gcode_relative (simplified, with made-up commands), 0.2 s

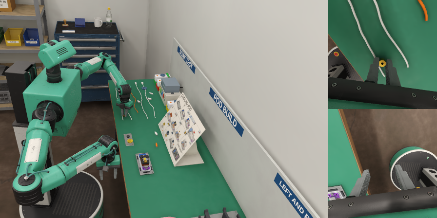R 402 -361 113, 1 0 -100, -97 -24 0, 55. L 396 326 23, 0 0 -100, 93 -37 0, 15. Base. Camera 587 -1340 1167, 5 84 -54, 100 1 10

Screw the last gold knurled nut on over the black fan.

T2 G91 G1 X4.9 Y-12.7 Z27.1 A0.0 B0.0 C0.0 S11.0
